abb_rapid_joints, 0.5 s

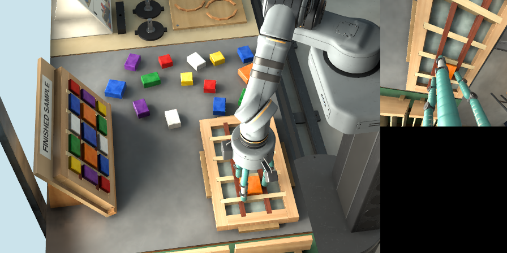R joints 35 -97 41 94 -14 53 78, 375 266 38, -1 0 -100, -49 -87 1, 64. Torso joints 763. Base. Camera 590 1051 1351, -5 -60 -80, -99 12 -2
MoveAbsJ [34.9,-97.1,40.9,94.3,-13.6,52.5,77.7], vmax, fine, tool0;
g_MoveTo 64.2;
Set_torso [762.5];
Set_base [0.0,0.0,0.0];

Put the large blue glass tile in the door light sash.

MoveAbsJ [37.6,-93.8,36.7,95.5,-14.8,56.2,66.4], vmax, fine, tool0;
Set_base [0.0,0.1,0.0];
